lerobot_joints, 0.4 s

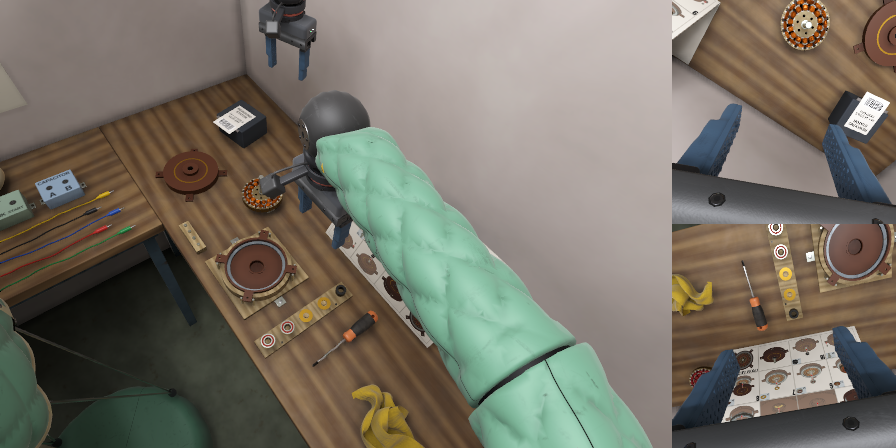R joints 112 45 -107 122 -78 81 -105, 630 -136 1254, 0 0 -100, 1 100 0, 78. L joints 115 41 -119 95 -73 77 -110, 830 239 1252, 0 0 -100, -38 93 0, 68. Torso joints 845. Base. Camera 365 -404 1801, 42 38 -82, 77 -63 10
{"right_j1.pos": 111.6, "right_j2.pos": 45.1, "right_j3.pos": -106.9, "right_j4.pos": 122.4, "right_j5.pos": -78.1, "right_j6.pos": 81.0, "right_j7.pos": -105.5, "right_grip.pos": 71, "left_j1.pos": 115.1, "left_j2.pos": 41.3, "left_j3.pos": -118.6, "left_j4.pos": 95.4, "left_j5.pos": -72.5, "left_j6.pos": 77.4, "left_j7.pos": -110.2, "left_grip.pos": 62, "t1.pos": 845.3, "forward.pos": 0.0, "left.pos": 0.0, "turn_left.pos": 0.0}

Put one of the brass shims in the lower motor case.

{"right_j1.pos": 105.2, "right_j2.pos": 44.4, "right_j3.pos": -111.4, "right_j4.pos": 122.9, "right_j5.pos": -87.0, "right_j6.pos": 75.3, "right_j7.pos": -102.9, "right_grip.pos": 63, "left_j1.pos": 111.0, "left_j2.pos": 42.4, "left_j3.pos": -122.5, "left_j4.pos": 100.7, "left_j5.pos": -77.8, "left_j6.pos": 70.0, "left_j7.pos": -96.9, "left_grip.pos": 50, "t1.pos": 843.4, "forward.pos": 0.0, "left.pos": 0.0, "turn_left.pos": 0.0}
